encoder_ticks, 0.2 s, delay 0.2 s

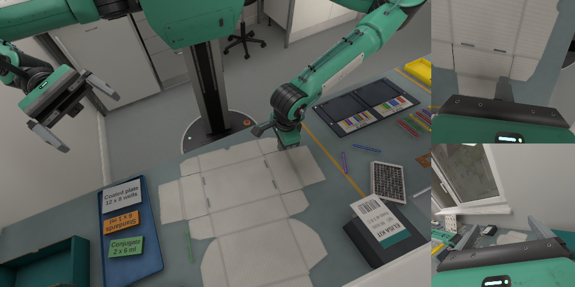R joints 112 80 -111 126 35 -7 66, 592 -261 430, 77 63 -9, 62 -77 -13, 110. L joints 78 38 -100 106 75 -77 -19, 530 149 57, 0 1 -100, -100 0 0, 0. Torso joints 693. Base. Camera 898 -64 689, -58 1 -81, 22 96 -14
3323,2960,787,3485,2450,1967,2800,110,2932,2479,914,3252,2905,1176,1827,0,693,0,0,2048

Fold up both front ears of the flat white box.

3192,2817,861,3423,2631,1670,2801,110,2931,2480,913,3253,2905,1176,1828,0,693,0,0,2048
